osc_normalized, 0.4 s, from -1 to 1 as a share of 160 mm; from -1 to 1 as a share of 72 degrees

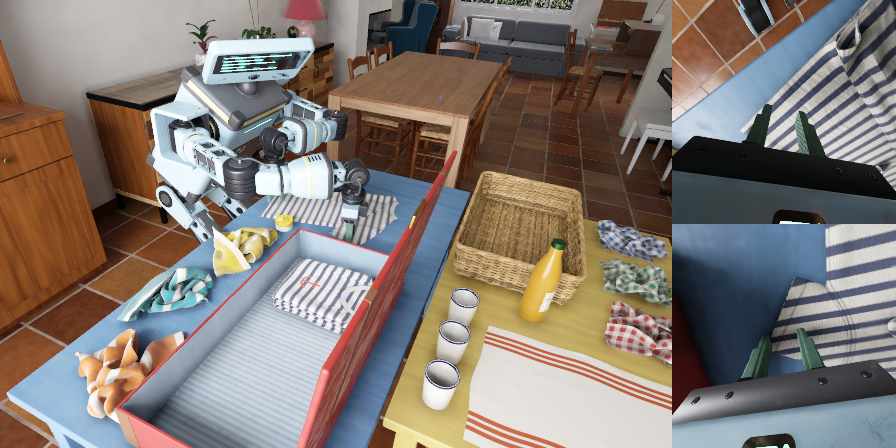R 644 -211 26, -1 0 -100, -25 97 0, 36. L 333 -135 33, 0 -1 -100, 71 70 -1, 34. Base. Camera 1023 -1202 740, -33 77 -54, 91 42 4

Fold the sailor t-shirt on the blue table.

[0.000, 0.000, 0.000, 0.000, 0.000, 0.000, 0.34, -0.001, -0.002, 0.001, 0.000, 0.000, 0.000, 0.38, -0.048, -0.299, 0.068]
